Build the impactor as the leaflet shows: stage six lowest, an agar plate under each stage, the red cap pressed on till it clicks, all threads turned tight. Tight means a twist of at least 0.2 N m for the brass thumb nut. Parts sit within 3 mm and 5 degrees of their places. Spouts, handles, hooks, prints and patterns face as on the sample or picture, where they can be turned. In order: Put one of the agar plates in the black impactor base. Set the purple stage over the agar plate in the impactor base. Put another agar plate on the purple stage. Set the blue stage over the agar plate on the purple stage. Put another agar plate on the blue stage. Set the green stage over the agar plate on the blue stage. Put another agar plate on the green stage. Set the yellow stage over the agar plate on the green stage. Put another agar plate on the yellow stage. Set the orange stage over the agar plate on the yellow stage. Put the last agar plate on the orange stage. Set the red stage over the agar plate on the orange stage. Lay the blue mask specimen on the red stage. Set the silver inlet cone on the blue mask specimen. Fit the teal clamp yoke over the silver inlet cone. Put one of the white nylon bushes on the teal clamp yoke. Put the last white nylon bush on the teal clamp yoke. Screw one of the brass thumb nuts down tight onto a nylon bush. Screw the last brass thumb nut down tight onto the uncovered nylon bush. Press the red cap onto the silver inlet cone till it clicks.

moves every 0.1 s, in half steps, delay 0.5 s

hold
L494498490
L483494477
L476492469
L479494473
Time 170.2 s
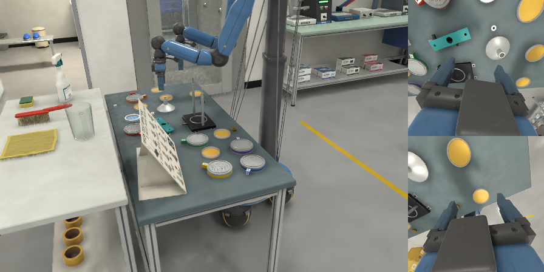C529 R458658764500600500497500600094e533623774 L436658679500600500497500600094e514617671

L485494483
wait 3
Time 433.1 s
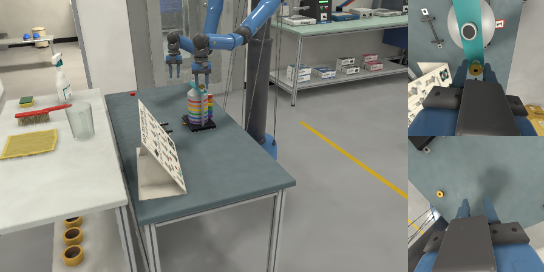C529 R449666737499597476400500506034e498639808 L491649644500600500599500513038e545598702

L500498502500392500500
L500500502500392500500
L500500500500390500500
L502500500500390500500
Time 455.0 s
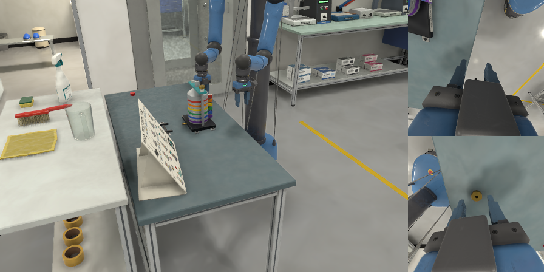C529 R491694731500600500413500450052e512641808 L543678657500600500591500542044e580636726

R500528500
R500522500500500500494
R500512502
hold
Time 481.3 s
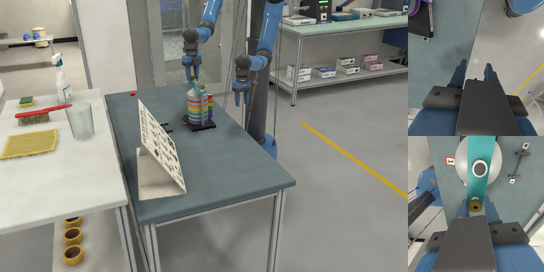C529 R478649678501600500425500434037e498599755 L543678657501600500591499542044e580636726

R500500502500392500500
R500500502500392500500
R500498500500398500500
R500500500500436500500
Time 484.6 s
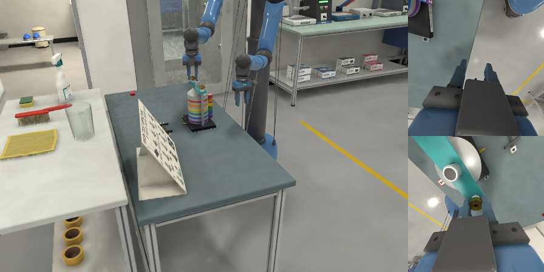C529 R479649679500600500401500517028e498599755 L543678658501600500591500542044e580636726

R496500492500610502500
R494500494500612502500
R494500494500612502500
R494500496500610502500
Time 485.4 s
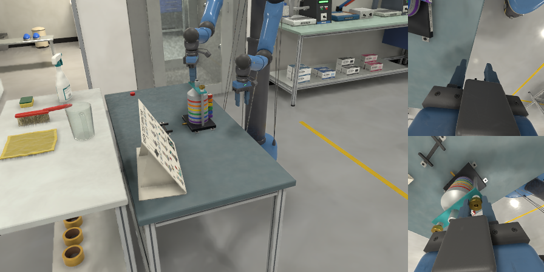C529 R479649679501600500526500596028e498599755 L543678657501600500591500542044e580636726

R498500500500564500500
R498500500500522500500
hold
hold
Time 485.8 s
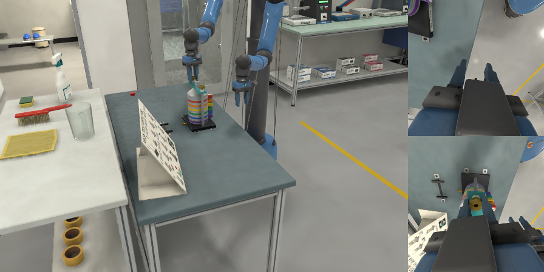C529 R479649678500600500589500545028e498599755 L543678657501600500591499542044e580636726

R500500500500500500510
hold
hold
hold
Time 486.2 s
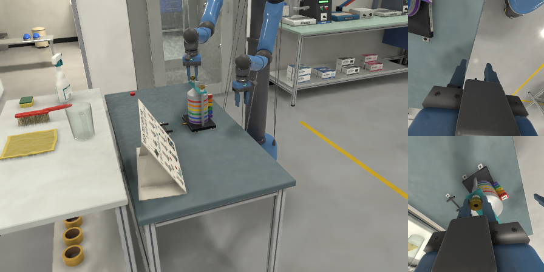C529 R478649678500600500600500498028e498599755 L543678657501600500591499542044e580636726

R500498500500492500500
R500498502500454500500
R500500502500412500500
R500500500500394500500
R500498500500392500500
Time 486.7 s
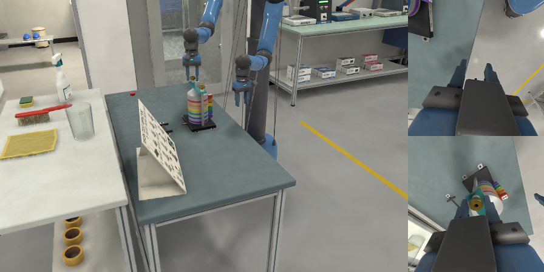C529 R478649678500600500600500497038e498599755 L543678657501600500591499542044e580636726

R500498500500392500500
R502500500500390500500
R502500500500390500500
R500498500500392500500
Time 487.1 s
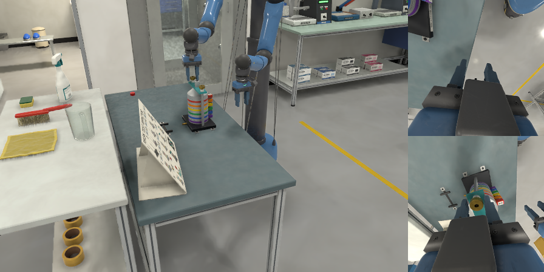C529 R478649678500600500591500541038e498599755 L543678657501600500591499542044e580636726

R500498500500392500500
R500500500500390500500
R500500500500390500500
R500498502500390500500
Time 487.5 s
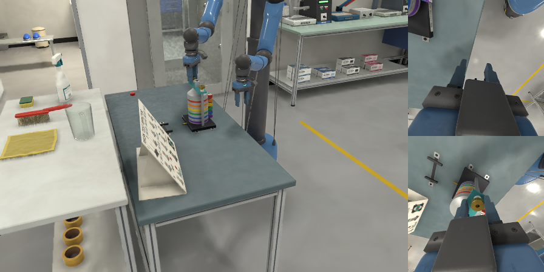C529 R478649678500600500531500595038e498599755 L543678657501600500591499542044e580636726

R500498502500392500500
R500500500500392500500
R500500500500390500500
R500498500500390500500
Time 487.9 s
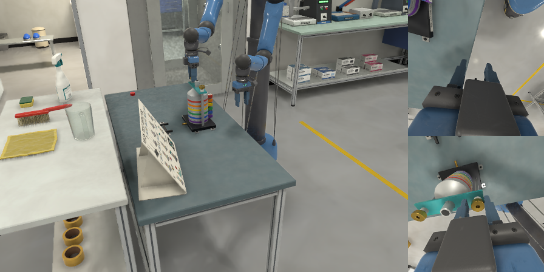C529 R478649678500600500460500592038e498599755 L543678657501600500591499542044e580636726

R500498500500392500500
R500500500500392500500
R500500500500390500500
R500498500500390500500
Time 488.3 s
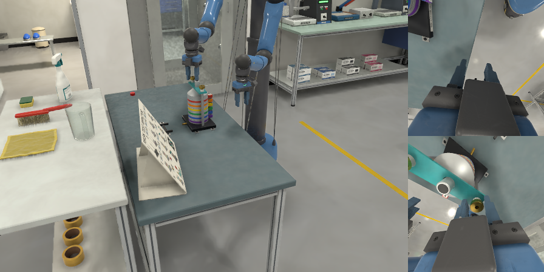C529 R478649678500600500405500532038e498599755 L543678657501600500591499542044e580636726

R500498502500390500500
R502500502500392500500
R502500500500392500500
R500500500500390500500
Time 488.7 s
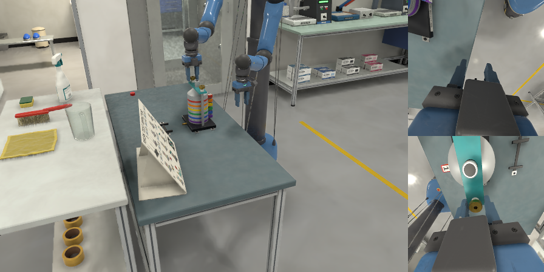C529 R478649678500600500412500452038e498599755 L543678657501600500591499542044e580636726

R500498500500390500500
R500498500500392500500
R500498500500392500500
R500500502498398500500
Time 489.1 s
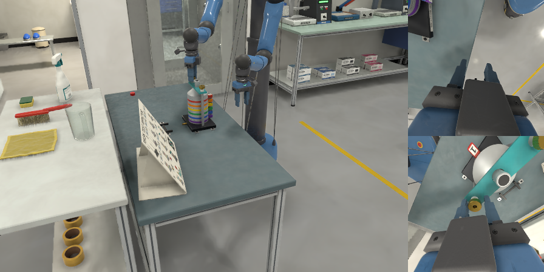C529 R478649678500600500477500403038e498599755 L543678657501600500591499542044e580636726

R500500502498436500500
R500500500500478500500
hold
R500500500500500500493
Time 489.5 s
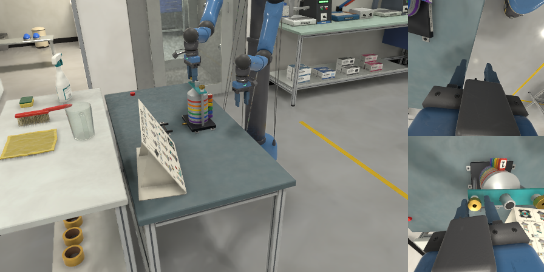C529 R478649678500600501564500424038e498598755 L543678657501600500591499542044e580636726

hold
hold
hold
R502498502500500500493
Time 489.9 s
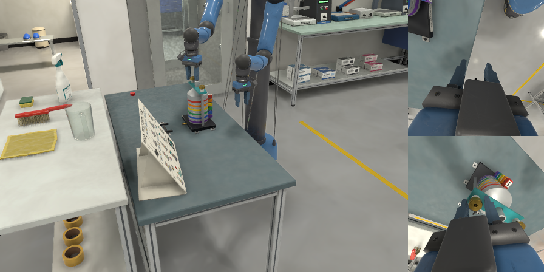C529 R478649678500600500589500454038e498599755 L543678657501600500591499542044e580636726

hold
hold
R502498500
R502498500500508500493
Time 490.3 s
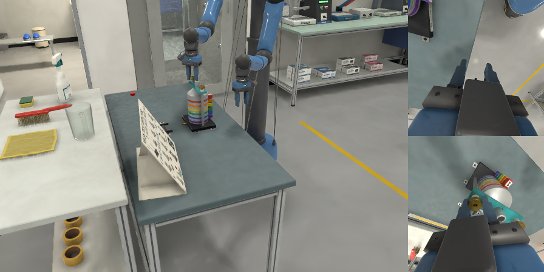C529 R478649678500600500589500454031e498599755 L543678657501600500591499542044e580636726

R502498500500546500504
R502498500500586500500
R504498500500604500500
R504498500500608500500
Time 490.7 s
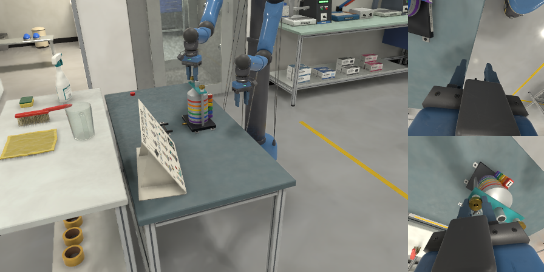C529 R478649678500600500589500454028e498599755 L543678657501600500591499542044e580636726

R506498498500608500500
R506498496500608500500 L502500500
R506498496500608500500
R506498494500610500500
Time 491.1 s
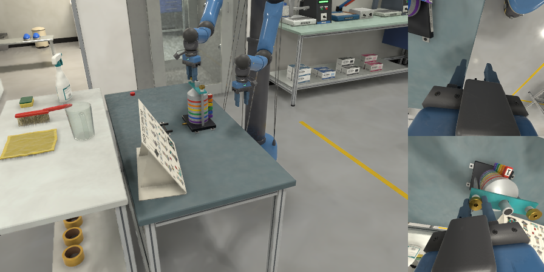C529 R478649678500600500561500421028e498599755 L543678657501600500591499542044e580636726

R506498494498608500500
R506498492498608500500
R505498490500608500500
R503498490500608500500
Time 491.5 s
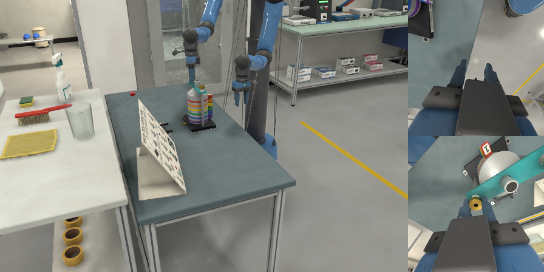C529 R478649679500600500484500401028e498599755 L542678657501600500591499542044e580636726

R503498488498610500500
R501498488498608502500
R499498486498608502500
R499498486498608502500
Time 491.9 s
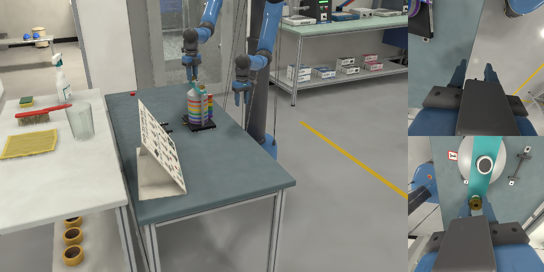C529 R478649679500600500417500444028e498600756 L543678658501600500591499542044e580636726

R497498486498608502500
R497500488498610502500
R495500488498610504500
R495500488498608504500
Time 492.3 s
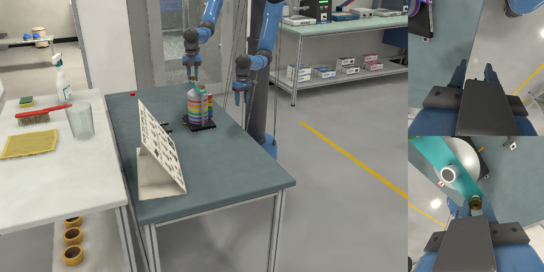C529 R479649680500600501402500522028e498599755 L543678658501600500591500542044e580636726

R494500490500608504500
R494498492500608502500
R494498492500610502500
R494500494500610502500
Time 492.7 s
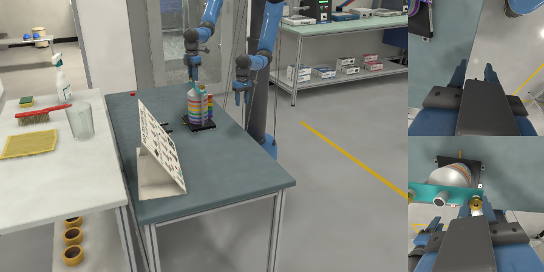C529 R479649679501600501458500591028e498599755 L543678657501600500591500542044e580636726

R494500496500608502500
R494500496500608502500
R496500498502608502500
R496500498502602502500
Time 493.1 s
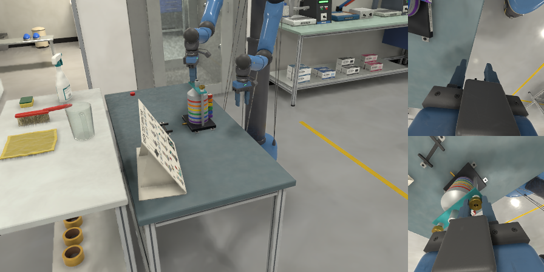C529 R479649679501600500528500596028e498599755 L543678657501600500591500542044e580636726

R498498500502564502500
R498498500500522500500
hold
R498498500500502500500
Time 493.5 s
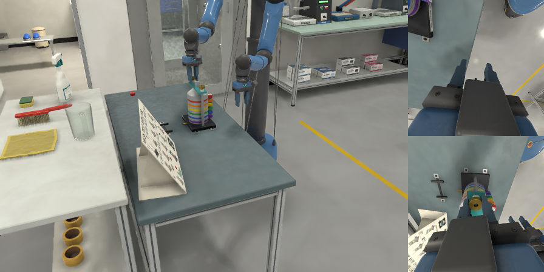C529 R479649678501600500589500546028e498599755 L543678657501600500591499542044e580636726

hold
R498498500500502500510
hold
hold
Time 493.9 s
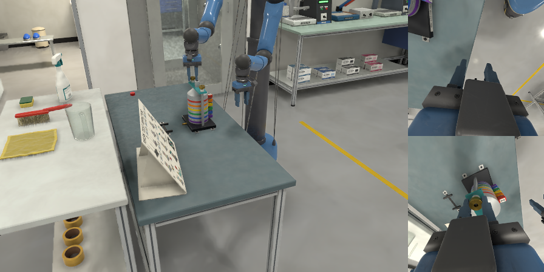C529 R479649678500600500600500509028e498599755 L543678657501600500591499542044e580636726

hold
R500500502500492500500
R502500502500454500500
R502500500500412500500
R502500500500394500500
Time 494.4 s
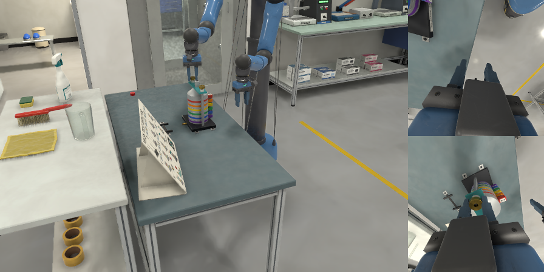C529 R479649678500600500600500508028e498599755 L543678657501600500591499542044e580636726

R500500500500392500500
R500498500500390500500
R500498500500398500500
R500500500500438500500
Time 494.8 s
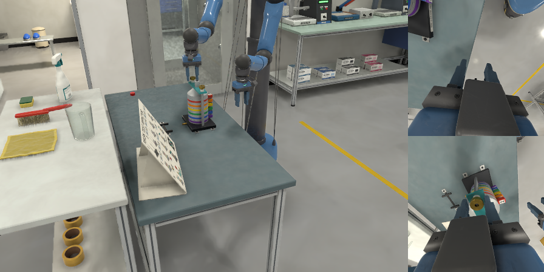C529 R478649678500600500597500523038e498599755 L543678657501600500591499542044e580636726

R500500500500478500500
hold
R500498502500500500462
hold
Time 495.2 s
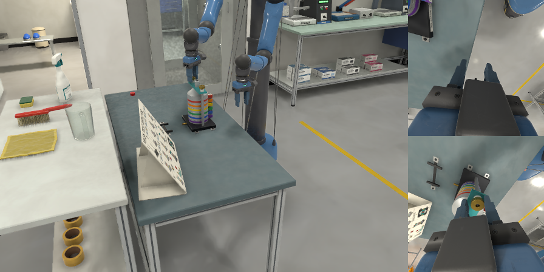C529 R478649678500600500550500587038e498598755 L543678657501600500591499542044e580636726

hold
hold
hold
hold
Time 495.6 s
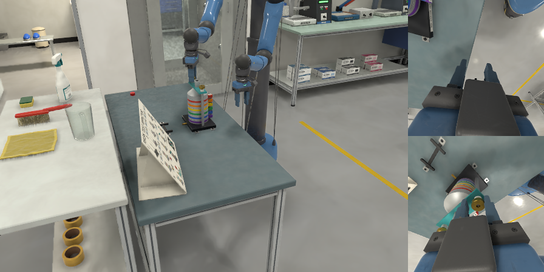C529 R478649678500600500523500597038e498598755 L543678657501600500591499542044e580636726

R500500494498506500500
R500500494498534502500
R500500494498558502500
R500500494498544502500
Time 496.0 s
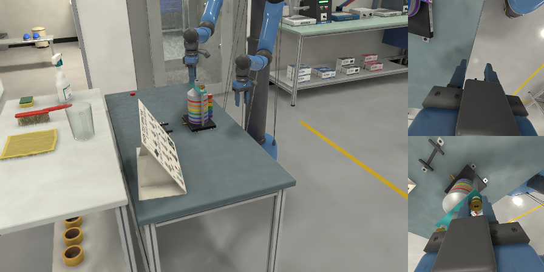C529 R478649679500600501523499597028e498599755 L543678657501600500591500542044e580636726

R500500494498520500500
hold
hold
R500500494498504500516
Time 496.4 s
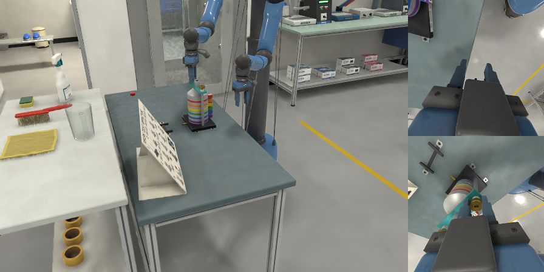C529 R478649679500600501538499592028e498599755 L543678657501600500591499542044e580636726

hold
hold
hold
R500500498
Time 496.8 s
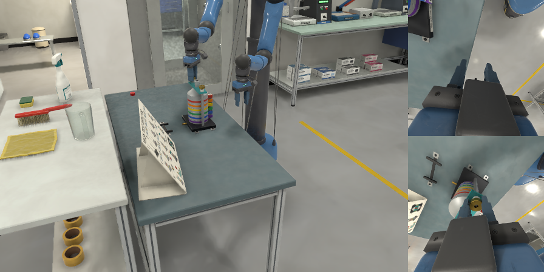C529 R478649679500600501550499587028e498599755 L543678657501600500591499542044e580636726

hold
hold
hold
hold
hold
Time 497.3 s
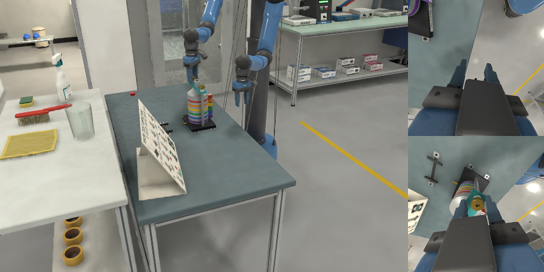C529 R478649678500600500551500586044e498599755 L543678657501600500591499542044e580636726

R498476502502498502500
R494456506502496502511
R479462521502488504500
R460484540504482508500
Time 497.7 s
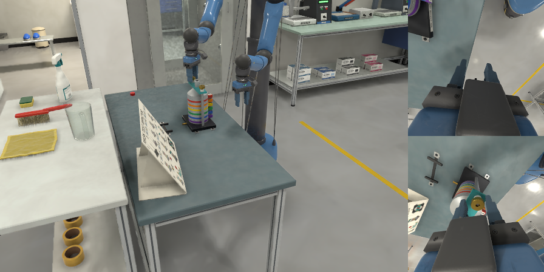C529 R478649678500600500551500586044e498599755 L543678657501600500591499542044e580636726

R443502553504478508500
R433514559504476508500
R427522566504476510500
R423524570503478510500
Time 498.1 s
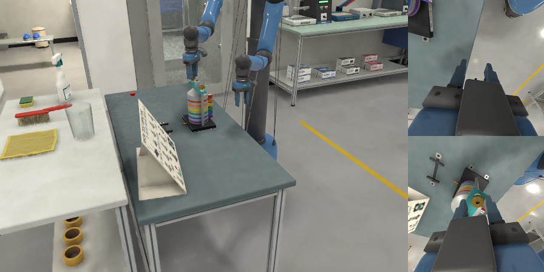C529 R477643679499600501549500587044e498599755 L543678657501600500591499542044e580636726

R422526572503478510500
R422528572503476510500
R422530572503478510500
R422530572503478510500
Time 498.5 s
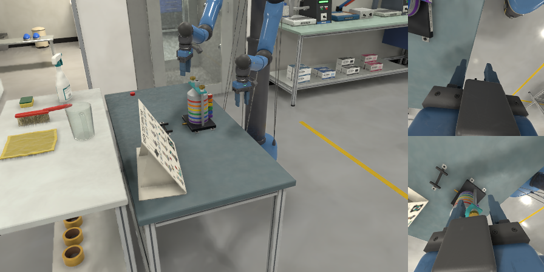C529 R466644689493600503535500594055e494606761 L543678657501600500591499542044e580636726

R421530570502478508500
R421532570500478508500
R423532568501478510500
R423532568501478510500
